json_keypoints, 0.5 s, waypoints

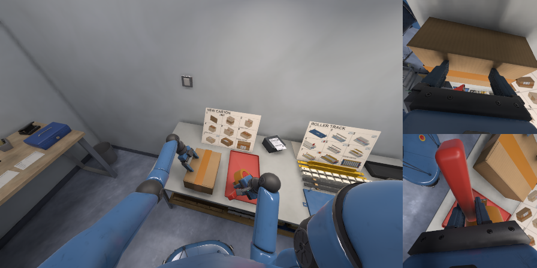R 351 -254 173, 29 26 -92, 87 32 37, 26. L 580 -45 122, -24 -48 -85, 89 -45 0, 93. Base. Camera 106 -14 882, 69 -12 -72, -17 -99 0
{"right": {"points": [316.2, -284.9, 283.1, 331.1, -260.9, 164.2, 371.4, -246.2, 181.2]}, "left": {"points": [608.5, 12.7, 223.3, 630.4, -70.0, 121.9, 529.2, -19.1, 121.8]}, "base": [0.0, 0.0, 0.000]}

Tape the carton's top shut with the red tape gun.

{"right": {"points": [322.7, -384.7, 235.9, 355.9, -386.4, 120.2, 372.0, -376.3, 126.3]}, "left": {"points": [607.5, 12.1, 213.4, 629.8, -69.9, 111.5, 528.2, -19.1, 111.6]}, "base": [0.1, 0.1, 0.000]}
